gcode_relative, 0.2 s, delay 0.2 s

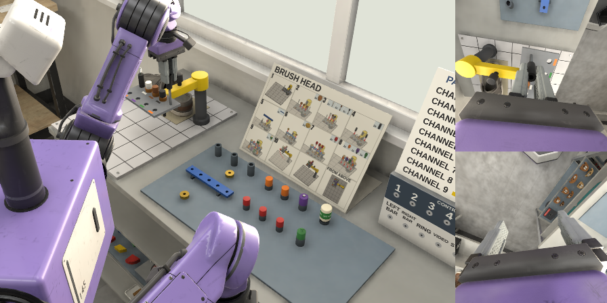R 380 -189 333, 0 0 -100, 0 100 0, 94. L 185 687 285, 0 0 -100, -71 -70 0, 17. Base. Camera 398 -591 1001, -3 79 -61, 100 3 0

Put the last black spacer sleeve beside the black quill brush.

T2 G91 G1 X-0.9 Y-0.1 Z-4.7 A0.0 B0.0 C0.0 S0.0
